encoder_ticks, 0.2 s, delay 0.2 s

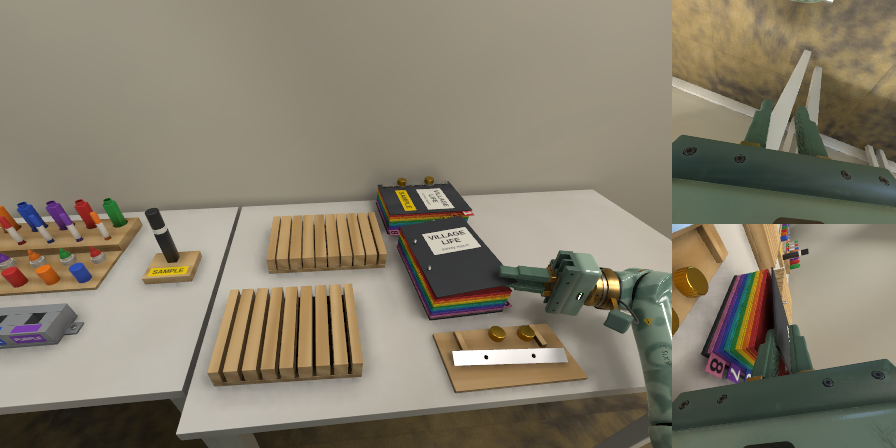R joints 15 31 33 84 146 -117 53, 464 -398 938, 49 86 -12, 3 12 99, 14. L joints -16 6 -13 119 38 -95 39, 294 149 662, 19 -22 -96, 8 97 -21, 28. Torso joints 288. Base. Head -12 37. Camera 171 -19 1337, 78 -17 -60, -21 -98 0
2222,2397,2425,3003,3709,720,2648,14,1871,2118,1896,3402,2481,970,2492,28,288,0,0,2048,1908,2471

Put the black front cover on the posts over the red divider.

2219,2405,2425,2994,3724,718,2652,14,1871,2118,1896,3402,2481,970,2492,29,288,0,0,2048,1908,2472
